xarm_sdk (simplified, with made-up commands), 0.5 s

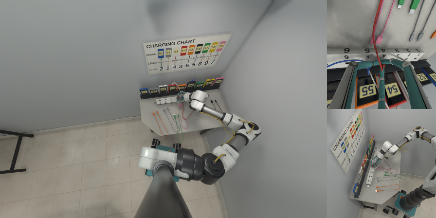R 560 -30 55, 29 46 -84, -5 88 47, 4, tips 0 -8 199, 7 2 198, -9 7 200. Base. Camera 37 3 1080, 35 8 -93, 20 -98 0
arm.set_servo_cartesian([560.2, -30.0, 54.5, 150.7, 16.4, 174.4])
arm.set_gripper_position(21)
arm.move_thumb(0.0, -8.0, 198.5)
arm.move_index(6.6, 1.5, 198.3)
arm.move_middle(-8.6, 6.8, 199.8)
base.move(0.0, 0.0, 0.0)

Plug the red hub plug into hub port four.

arm.set_servo_cartesian([561.3, -26.6, 55.4, 158.7, 13.8, 175.8])
arm.set_gripper_position(77)
arm.move_thumb(0.0, 8.8, 192.4)
arm.move_index(-14.6, -8.6, 189.1)
arm.move_middle(15.0, -9.2, 188.7)
base.move(0.0, 0.1, 0.0)
